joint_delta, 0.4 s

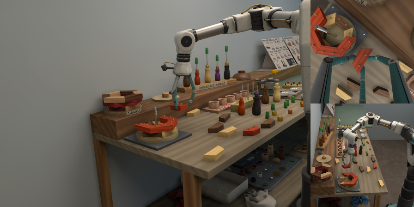R joints 104 43 -110 88 -87 72 -47, 604 -181 112, 15 0 -99, 3 -100 0, 37, tips 0 -30 199, 19 13 198, -19 13 199. Torso joints 379. Base. Camera -88 833 403, 62 -75 -22, -78 -62 -7

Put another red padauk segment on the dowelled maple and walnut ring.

R435376562305562503001485t500511498i500493499m501493499 B500500500
